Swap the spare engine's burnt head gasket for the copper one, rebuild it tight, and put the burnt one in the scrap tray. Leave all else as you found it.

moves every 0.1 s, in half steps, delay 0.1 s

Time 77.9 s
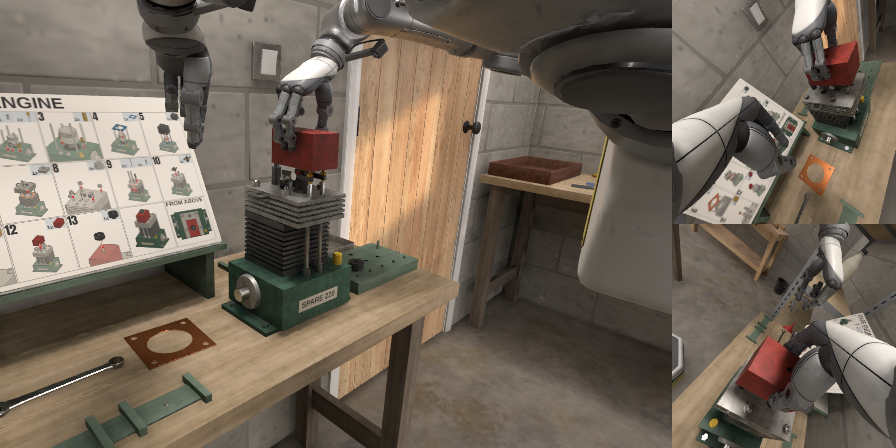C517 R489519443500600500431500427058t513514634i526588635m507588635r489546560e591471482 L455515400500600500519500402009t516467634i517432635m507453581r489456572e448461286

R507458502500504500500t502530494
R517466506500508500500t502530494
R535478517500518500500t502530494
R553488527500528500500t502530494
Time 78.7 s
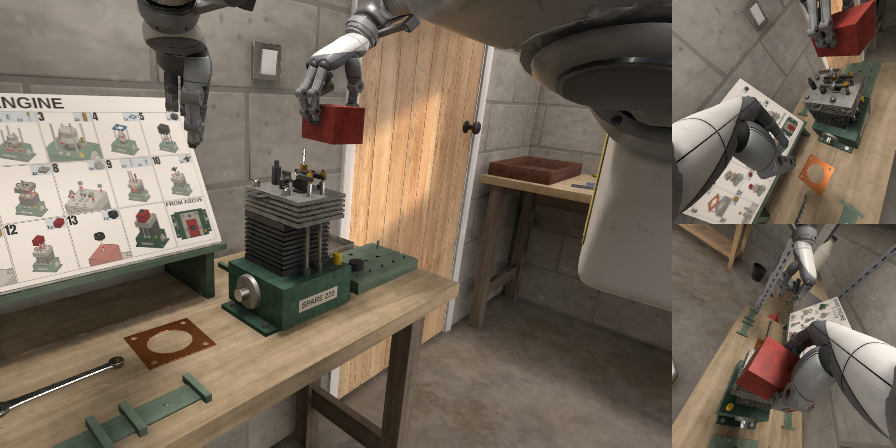C517 R503509451500600500415500448058t513514634i526588635m507588635r489547560e609463485 L455515400500600500519500402009t516467634i517432635m507453580r489456572e448461286

R571508537499536499500t502530494
R570518536500538500500t502530494
R564524533500538500500t502530494
R560530529500536500500t502530494
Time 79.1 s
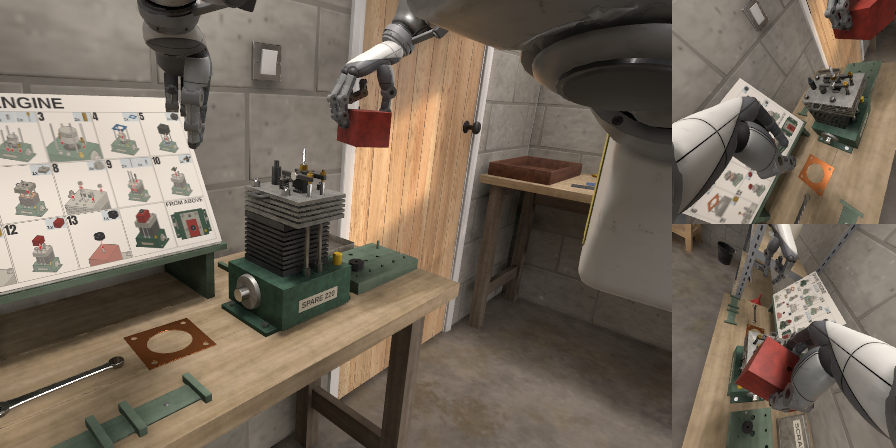C517 R517511459500600500404500473058t513514634i526588635m507588635r489547560e628461485 L455515400500600500519500402009t516467634i517432635m507453580r489456572e448461286

R553538524500536500500t502530494
R549546523501536499500t502530494
R550556521501536499500t502530494
R552562520500538500500t502530494
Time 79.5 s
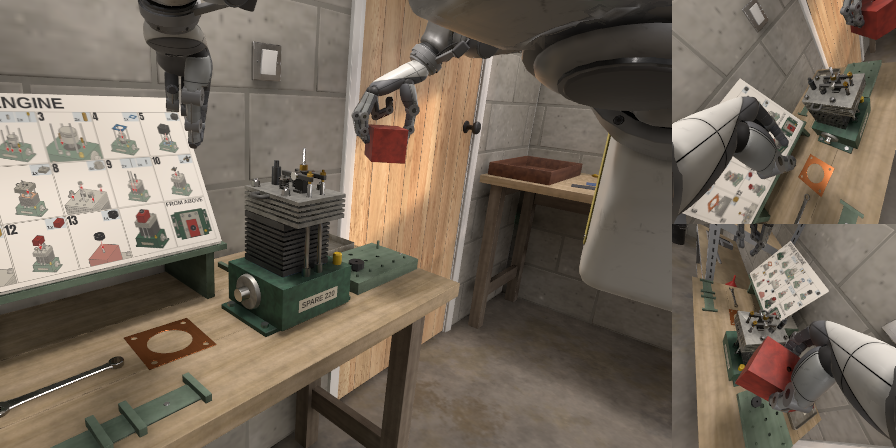C517 R529520465500600500400500500058t513514634i526588635m507588635r489547560e641464483 L455515400500600500519500402009t516467634i517432635m507453580r489456572e448461286

R552566520500538500500t502530494
R553568521500538500500t502530494 L503498500
R550568521500536500500t502530494 L510498507500508500500
R550568521501536499500t502530494 L517496517500518500500
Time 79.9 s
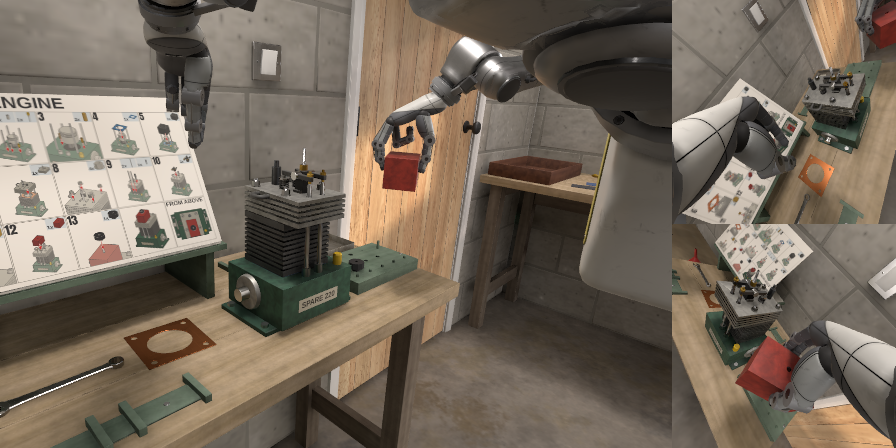C517 R539534470500600500404500528058t513514634i526588635m507588635r489547560e651470481 L455515400500600500519500402009t516467634i517432635m507453580r489456572e448461286

R550568521501538499500t502530494e523530495 L523494528500526500500
R549568520500538500500t502530494 L530494535500532500500
R542562515500536500500t502530494 L534492539500536500500
R534556512500534500500t502530494 L536492541500536500500
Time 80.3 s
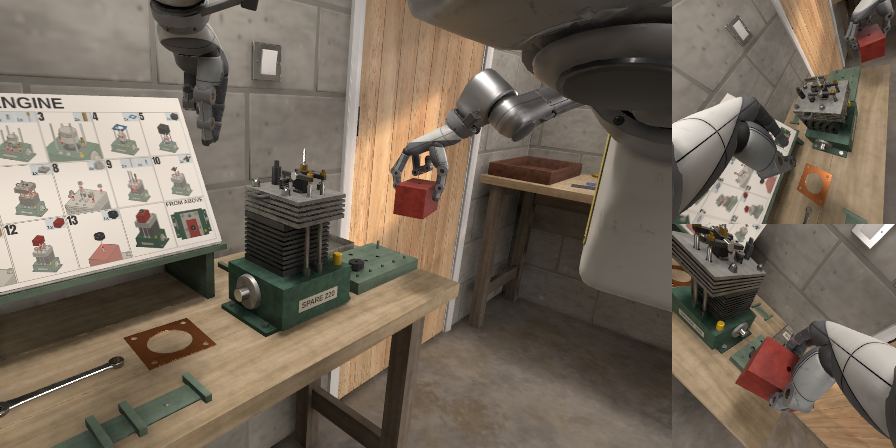C517 R551550476500600500417500556058t513514634i526588635m507588635r489547560e658479480 L460514407500600500498500400009t516467634i517432635m507453580r489456572e446461295

R525552509501526499500t502530494 L536492541500536500500
R521552505501516499500t502530494 L534494539500536500500
R517554503t502530494 L533494541500538500500
R515558505500502500500t502530494 L533492541500538500500e500502564
